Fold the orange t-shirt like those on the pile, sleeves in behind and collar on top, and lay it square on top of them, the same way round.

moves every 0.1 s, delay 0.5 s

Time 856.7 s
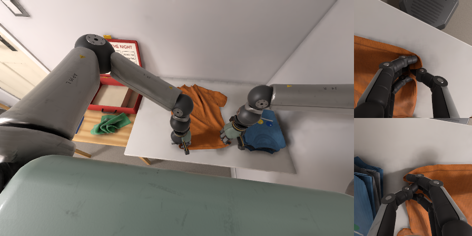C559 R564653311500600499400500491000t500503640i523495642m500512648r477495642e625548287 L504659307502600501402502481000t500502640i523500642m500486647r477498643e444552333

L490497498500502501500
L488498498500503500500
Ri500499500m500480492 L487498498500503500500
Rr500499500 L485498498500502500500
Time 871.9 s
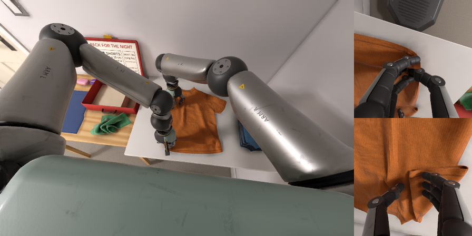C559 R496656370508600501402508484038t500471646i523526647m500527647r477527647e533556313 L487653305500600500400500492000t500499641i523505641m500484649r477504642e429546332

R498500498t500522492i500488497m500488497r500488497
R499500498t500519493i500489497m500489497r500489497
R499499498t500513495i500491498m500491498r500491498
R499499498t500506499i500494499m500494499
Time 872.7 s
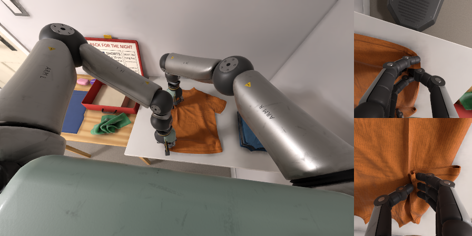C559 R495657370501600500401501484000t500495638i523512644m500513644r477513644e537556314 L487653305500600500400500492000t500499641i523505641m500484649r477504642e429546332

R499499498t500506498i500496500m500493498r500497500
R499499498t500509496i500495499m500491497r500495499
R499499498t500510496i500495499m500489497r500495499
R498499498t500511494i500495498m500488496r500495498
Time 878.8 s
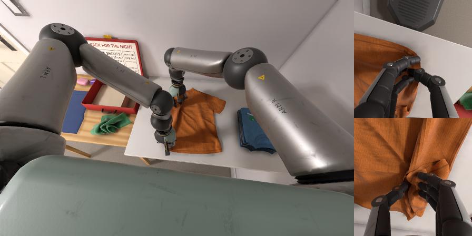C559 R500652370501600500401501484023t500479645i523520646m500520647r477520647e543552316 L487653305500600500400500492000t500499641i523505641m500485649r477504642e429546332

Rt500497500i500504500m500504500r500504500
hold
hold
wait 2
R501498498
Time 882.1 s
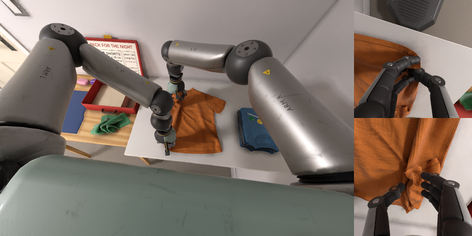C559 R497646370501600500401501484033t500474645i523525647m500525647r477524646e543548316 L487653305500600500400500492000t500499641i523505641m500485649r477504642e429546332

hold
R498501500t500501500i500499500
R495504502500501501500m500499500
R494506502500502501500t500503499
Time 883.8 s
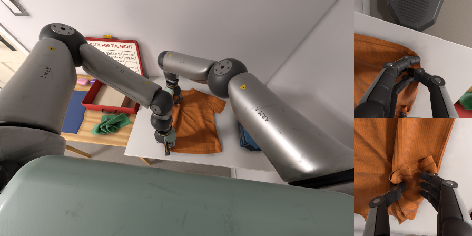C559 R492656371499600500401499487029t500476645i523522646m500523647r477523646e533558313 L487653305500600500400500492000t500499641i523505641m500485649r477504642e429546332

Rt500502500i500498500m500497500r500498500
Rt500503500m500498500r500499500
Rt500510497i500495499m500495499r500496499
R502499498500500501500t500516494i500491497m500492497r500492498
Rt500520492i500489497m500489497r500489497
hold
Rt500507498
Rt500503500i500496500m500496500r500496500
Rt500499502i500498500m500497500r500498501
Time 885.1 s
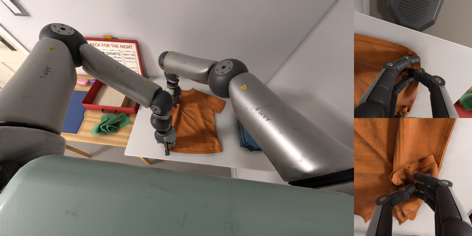C559 R493656371498600499401498487000t500496639i523508644m500510644r477510644e534557313 L487653305500600500400500492000t500499641i523505641m500485649r477504642e429546332

Rt500509496i500495498m500491497r500495498
Ri500496499m500490497r500496499
Rt500508496i500497499m500489496r500497499
Rt500508496i500497500m500488496r500497500
Rt500508496
Rt500509496i500498500m500487496
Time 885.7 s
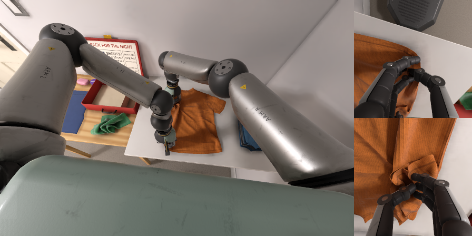C559 R493656371498600499401498487000t500499639i523504643m500511645r477505643e534557313 L487653305500600500400500492000t500499641i523505641m500485649r477504642e429546332

Rr500498500
Ri500498500m500486495
Rt500510495m500485495r500498500
R502497498i500498499
R504493498i500498499m500484494r500498499
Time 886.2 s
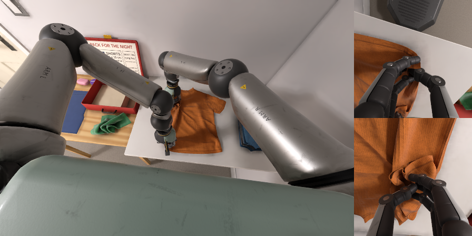C559 R493656371498600499401498487000t500501639i523499642m500511647r477500642e534557313 L487653305500600500400500492000t500499641i523505641m500485649r477504642e429546332

R505490498t500510494i500498499
R506490499501501500500i500498500m500483493
R506491499t500510494r500499500
R506491498
R505490498
R505490498t500510494r500499500
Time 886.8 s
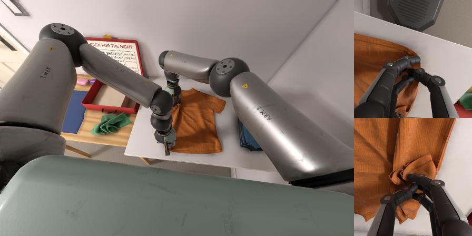C559 R493654371498600499401498487000t500502640i523497642m500511648r477498642e536556314 L487653305500600500400500492000t500499641i523505641m500485649r477504642e429546332

R506490499
R506491499i500499500
R505492498t500511494
Rm500482493
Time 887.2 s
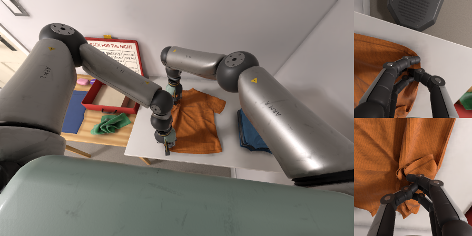C559 R495651371498600500401498488000t500502639i523495642m500511647r477497642e540552315 L487653305500600500400500492000t500499641i523505641m500485649r477504642e429546332

hold
Rr500499500
Ri500499500
hold
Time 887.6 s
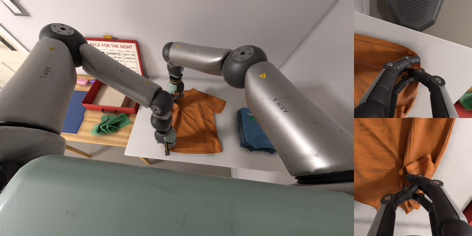C559 R497647372498600500401498488000t500502640i523495642m500511648r477496642e543550316 L487653305500600500400500492000t500499641i523505641m500485649r477504642e429546332

Rr500499500
Rt500511494m500481493
Rm500484494
R500499498500501500500t500505497i500504501m500485494r500503501
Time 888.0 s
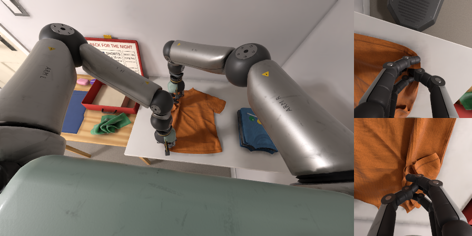C559 R498647371498600500401498488000t500503640i523494642m500512648r477496642e544550316 L487653305500600500400500492000t500499641i523505641m500485649r477504642e429546332

R500498498t500496501i500508503m500489496r500508503
R500498498500501500500t500486504i500515505m500498498r500514505
R500497498500501500500t500489504i500510504m500496499r500509504
R500498497500501500500t500489503i500510503m500500499r500509503
R500498497500501500500t500494502i500504501m500500499r500504501
R500498498500501500500t500493500i500506500m500504499r500506500
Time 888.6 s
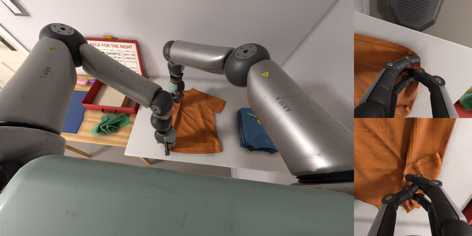C559 R497646371498600500401498488000t500501641i523497643m500512649r477497643e543550316 L487653305500600500400500492000t500499641i523505641m500485649r477504642e429546332

R500497498500501500500t500498500i500502500m500501500r500502500
R500497498500501500500t500496500i500505500m500503500r500504500
R500498497500501500500t500498501i500502500
R500498497500501500500t500495501i500505500m500505500r500506500
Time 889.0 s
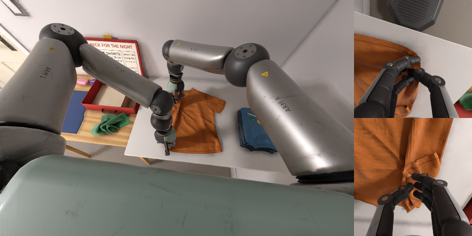C559 R497646371498600500401498490002t500491644i523508647m500510647r477508647e543550316 L487653305500600500400500492000t500499641i523505641m500485649r477504642e429546332

R501498498500502500500t500498500i500502500m500502500r500502500
R501498498t500496500i500504500m500504500r500504500
R500498497500501500500t500499500i500501500m500501500r500501500
Rt500496500i500504500m500504500r500504500
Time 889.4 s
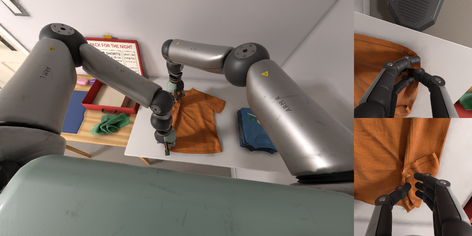C559 R496645371498600500400498491008t500486645i523512647m500512647r477512647e543549316 L487653305500600500400500492000t500499641i523505641m500485649r477504642e429546332

R500498498500501500500t500493500i500507500m500507500r500507500
R501498498t500490500i500510500m500510500r500510500
Rt500488500i500511500m500511500r500511500
Rt500490500i500509500m500509500r500509500
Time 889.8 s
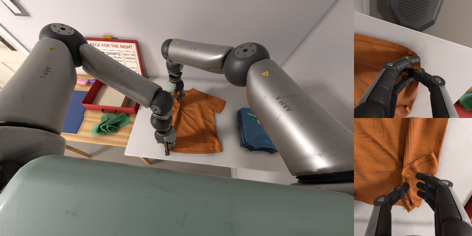C559 R496645370499600500400499493015t500483645i523516647m500516647r477516647e543549316 L487653305500600500400500492000t500499641i523505641m500485649r477504642e429546332

hold
hold
hold
R504499498 L503499499500501500500 B500501502
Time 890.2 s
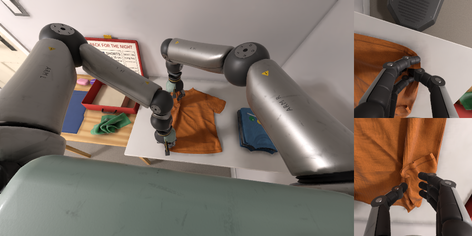C559 R496644370499600500400499494029t500476645i523523647m500523647r477523647e543549316 L487653305500600500400500492000t500499641i523505641m500485649r477504642e429546332

R509499498500501500500 L507499499 B500502506
R515499497500503500500e514497503 L510500498500502500500 B501503510
R519499496500503500500e520495504 L512500498500503500500 B501504513
R523499496500503500500 L514499498500503500500 B501505516
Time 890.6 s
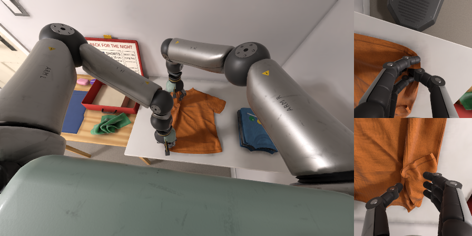C559 R496644370499600500400499494045t500468645i523530647m500530647r477530647e543549316 L487653305500600500400500492000t500499641i523505641m500485649r477504642e429546332

R525499496500504500500 L517499498500504500500 B501506519
R526499495500504500500 L518499497501504500500 B502506520
R527499494500504500500 L518499497501504500500 B502507520
R528499494500504500500 L518499497500504500500 B501507521
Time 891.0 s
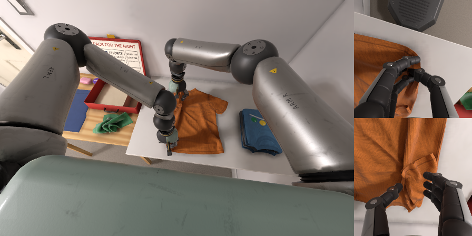C559 R502644370499600500400499497045t500468645i523530647m500531647r477530647e549547317 L491653305500600500400500495000t500499641i523506641m500485649r477504642e433546332

R526499494500504500500 L516499496500504500500 B501506520
R522499494500503500500 L515499496500503500500 B501505518
R519499495500503500500 L513499497500503500500 B501505514
R515499495 L510500498 B501504511
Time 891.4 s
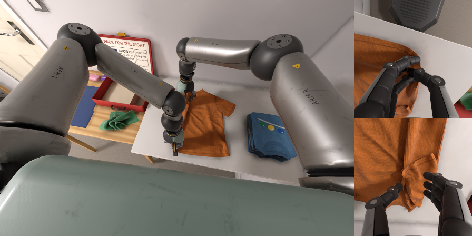C559 R513644368498600500400498504045t500468645i523530647m500531647r477530647e562545317 L498652304500600501400500501000t500499641i523506641m500485649r477504642e441546333

R510499496500501500500 L506500498500501500500e508498499 B501502508
L503499498
hold
R501499498
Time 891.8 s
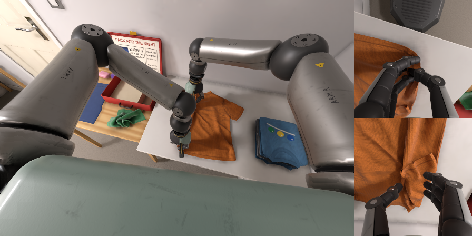C559 R523644366498600500400498509045t500468645i523530647m500531647r477530647e573545316 L505652303500600500400500507000t500499641i523506641m500485649r477504642e447547333

hold
hold
hold
R493500499500502500500
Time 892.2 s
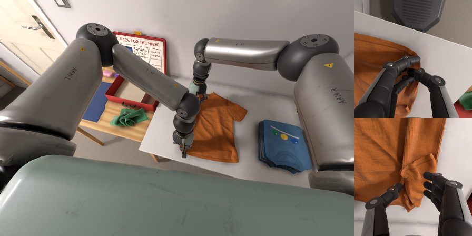C559 R525644366498600500400498510045t500468645i523530647m500531647r477530647e575545316 L506652303500600500400500507000t500499641i523506641m500485649r477504642e449546332

R486500499500505499500
R483501499500506499500
R483501500500505499500
R483501500500505499500
R485500499501505499500e483500502
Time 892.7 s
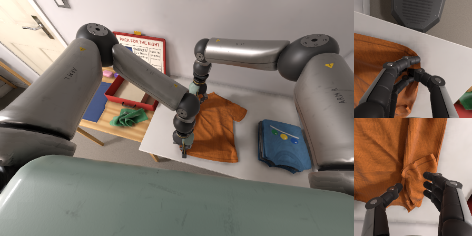C559 R525644366498600500401498510045t500468645i523530647m500531647r477530647e574545316 L506652303500600500400500507000t500499641i523506641m500485649r477504642e449546332

R491500499e489499501
R497499499e495498501
hold
hold
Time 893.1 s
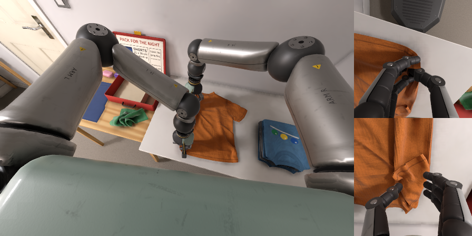C559 R518645366500600500402500518045t500468645i523530647m500531647r477530647e567547317 L506652303500600500400500507000t500499641i523506641m500485649r477504642e449546332

hold
hold
hold
R499499499
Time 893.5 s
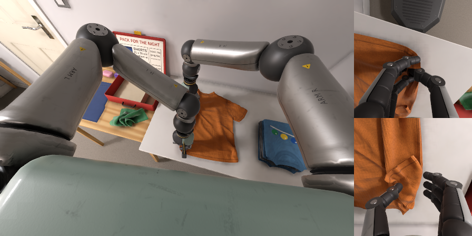C559 R515645366500600500402500522045t500468645i523530647m500531647r477530647e565546317 L506652303500600500400500507000t500499641i523506641m500485649r477504642e450546332

hold
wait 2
R500504499500502500500
R500508500500503501500
R500510500500503501500
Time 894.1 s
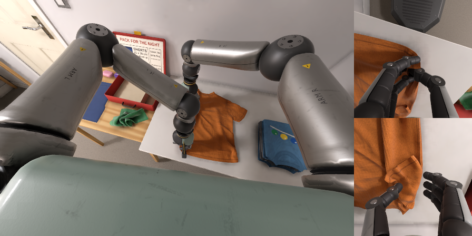C559 R514645366500600500402500521045t500468645i523530647m500531647r477530647e564546317 L506652303500600500400500507000t500499641i523506641m500485649r477504642e449546332

R501509501500503501500
R500510500500503500500
R500509500501502500500
R500509500501502501500
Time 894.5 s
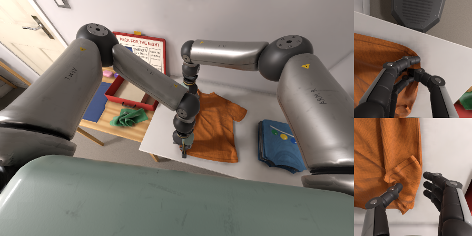C559 R514646366500600500403500523045t500468645i523530647m500531647r477530647e564548317 L506652303500600500400500507000t500499641i523506641m500485649r477504642e449546332

R500509500500503501500
R500510500500503501500
R500509500500503500500
R500505500
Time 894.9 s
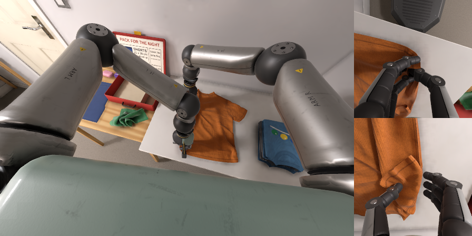C559 R514651367499600500404499527045t500468645i523530647m500531647r477530647e563551317 L506652303500600500400500507000t500499641i523506641m500485649r477504642e449546332

hold
hold
hold
R501500498
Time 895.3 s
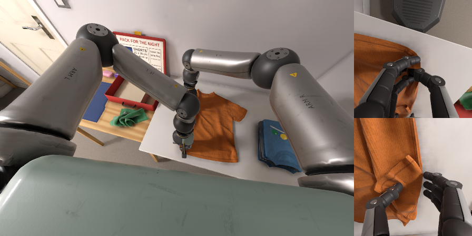C559 R514656367498600500405498531045t500468645i523530647m500531647r477530647e563554317 L506652303500600500400500507000t500499641i523506641m500485649r477504642e449546332

R501501498
R500501499
R500502499
hold
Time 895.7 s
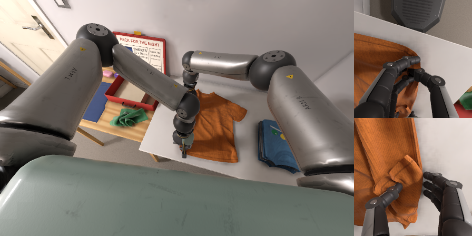C559 R514656368498600500405498532045t500468645i523530647m500531647r477530647e562555317 L506652303500600500400500507000t500499641i523506641m500485649r477504642e450546332

hold
hold
hold
hold
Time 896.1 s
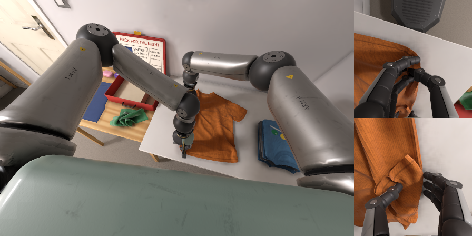C559 R515657368499600500405499532045t500468645i523530647m500531647r477530647e562555317 L506652303500600500400500507000t500499641i523506641m500485649r477504642e450546332

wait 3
Rt500501500i500499500m500499500r500499500
Rt500506499i500497499m500497499r500497499
R500502499t500511498i500494499m500494499r500494499
Rt500514497i500493499m500493499r500493499
Rt500519495i500490498m500490498r500490498
Ri500491498m500491498r500491498
Rt500512496i500492498m500491498r500492498
Rt500505500i500495500m500495500r500495500
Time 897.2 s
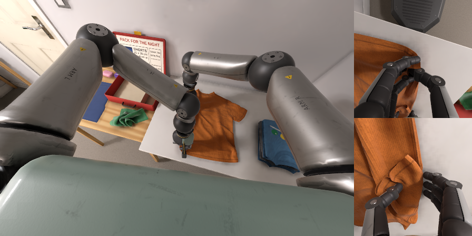C559 R515657368499600500405499532042t500469645i523529646m500529646r477529646e562555317 L506652303500600500400500507000t500499641i523506641m500485649r477504642e449546333

R500500498t500499502i500498501m500498501r500498501
Rt500496503
R500501499t500496503i500500501r500500501
Rt500495503m500500501
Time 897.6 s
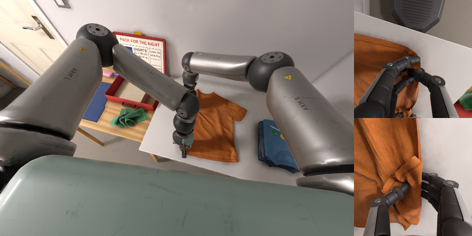C559 R514658368499600500405499532015t500486640i523519644m500519645r477519644e562555317 L506652303500600500400500507000t500499641i523506641m500485649r477504642e449546332

Rt500495503r500501501
hold
Rt500495503i500501501m500500501
Rt500493502i500502501m500502500r500502500
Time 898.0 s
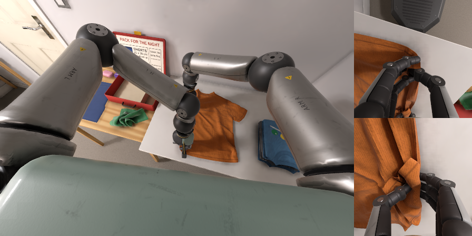C559 R514658368498600500405498532011t500488641i523516645m500516645r477516645e562556317 L506652303500600500400500507000t500499641i523506641m500485649r477504642e449546332

Rt500491503i500503501m500503501r500503501
Ri500503500m500503500
Rt500491503
R502502498t500490503r500501500
Rt500494503i500498500m500498500r500498500
Rt500498501i500499500r500498499
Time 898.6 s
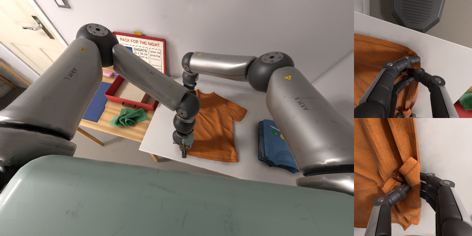C559 R514658368498600500405498532014t500486642i523517646m500518647r477518646e562556317 L506652303500600500400500507000t500499641i523506641m500485649r477504642e450546333

R502502498t500502500i500498500m500497499r500496499
Rt500505499i500497499m500496499r500495499
R501501499t500509497i500494498m500494498r500494498
R500501499t500512496i500492498m500492498r500492498
